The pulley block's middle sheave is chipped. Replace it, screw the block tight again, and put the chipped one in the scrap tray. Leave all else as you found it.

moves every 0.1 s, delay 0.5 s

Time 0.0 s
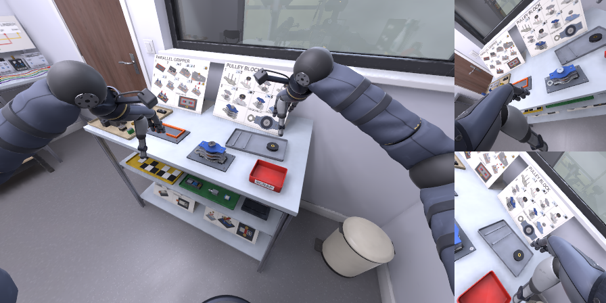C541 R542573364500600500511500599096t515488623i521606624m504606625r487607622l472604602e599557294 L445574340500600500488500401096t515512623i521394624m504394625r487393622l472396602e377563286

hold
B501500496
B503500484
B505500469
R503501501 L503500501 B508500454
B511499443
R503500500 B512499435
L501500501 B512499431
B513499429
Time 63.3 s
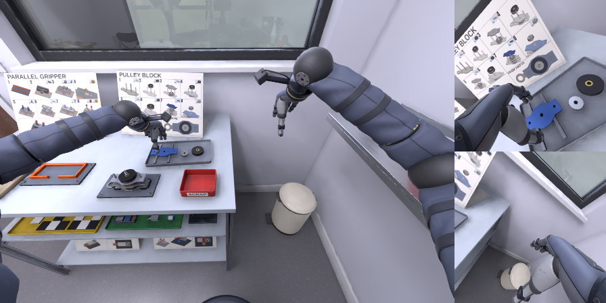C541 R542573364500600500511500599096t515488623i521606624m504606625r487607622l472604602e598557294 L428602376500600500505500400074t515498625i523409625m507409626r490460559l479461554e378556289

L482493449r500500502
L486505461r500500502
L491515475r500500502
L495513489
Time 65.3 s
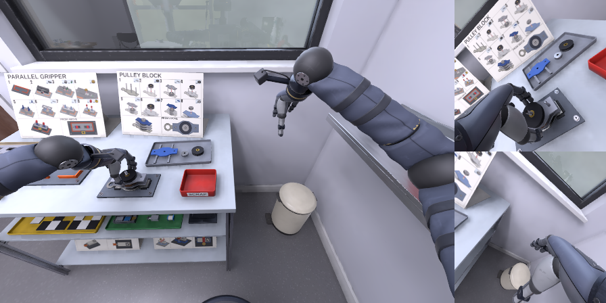C541 R542573364500600500511500599096t515488623i521606624m504606625r487607622l472604602e598557294 L413607338500600500500500400055t515490625i523420625m506420626r490460566l478461559e361556251

Lt501488499i500505499m500505498r500500497l501500497
L500499499t501485498i499507499m500507498
L500497499r500500497
L500494500t501485498i499509499m500509498r500500497l501500498
L501487500l500500498
L501481500r500500497l500500498
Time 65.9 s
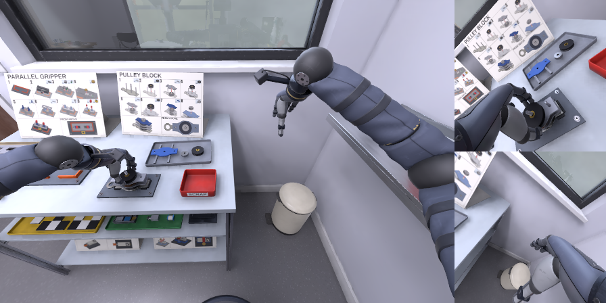C541 R542573364500600500511500599096t515488623i521606624m504606625r487607622l472604602e598557294 L413608338500600500500500400049t515487625i524423626m506423626r490460565l479461559e361556251

L500478499r500500497l500500498
L500479499
L500487500r500499497l500499498
L500495500
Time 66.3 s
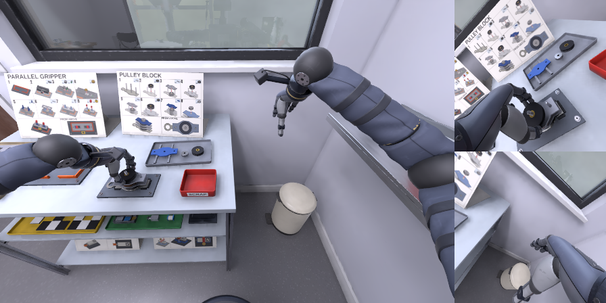C541 R542573364500600500511500599096t515488623i521606624m504606625r487607622l472604602e598557294 L413605338500600500501500400048t515486624i524423626m507424626r490460561l479461555e361556251

hold
Lt500485498r499499499l500499499
L501498502
L504491509500499500500
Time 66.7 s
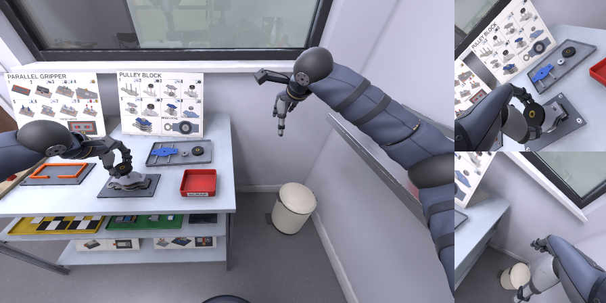C541 R542573364500600500511500599096t515488623i521606624m504606625r487607622l472604602e598557294 L413597338500600500500500400047t515486625i524424626m507424626r490460558l479460553e361555251

L508485519r500498499l500499499
Re500500501 L513493533500499500500e509497537
Re500500501 L517503544500499500500e514496546
L519509549500498500500e519498548
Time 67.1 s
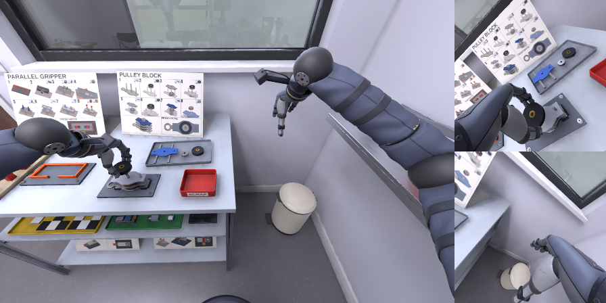C541 R542573364500600500511500599096t515488623i521606624m504606625r487607622l472604602e598557294 L413596338500600500500500400047t515486625i524424626m507424626r490458557l478459552e361555252

L519511549
L519511548501498500500
L518514547501498500500
L516522541501498501500
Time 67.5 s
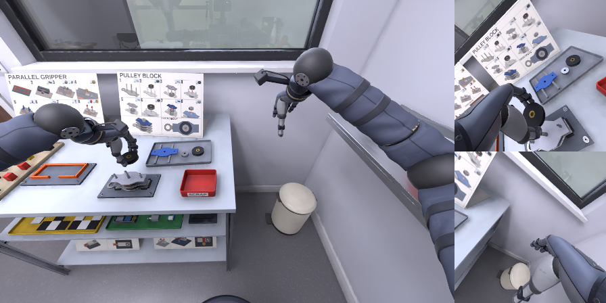C541 R542573364500600500511500599096t515488623i521606624m504606625r487607622l472604602e598558294 L419594351500600500502500400047t515486624i524424626m507424626r490457556l478458551e366555266

L513531532
L507533518501499500500
L501530505e503508503
L499521499
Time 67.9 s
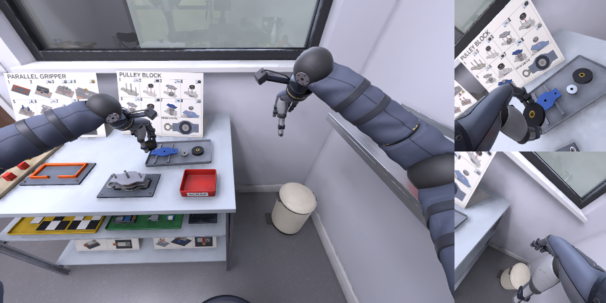C541 R542573364500600500511500599096t515488623i521606624m504606625r487607622l472604602e598557294 L427599372501600499505499400047t515486624i524424626m507424626r490457556l478458551e376556286

L499513499
hold
L500502500
hold
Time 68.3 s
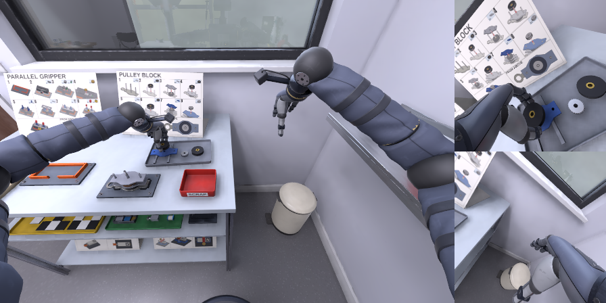C541 R542573364500600500511500599096t515488623i521606624m504606625r487607622l472604602e598557294 L431612381500600500506500400047t515486624i524424626m507424626r490457556l478458551e382560293

hold
hold
L500500500500499500500t501488499i500506499m499506499
Lt500496500i500502500m500502500
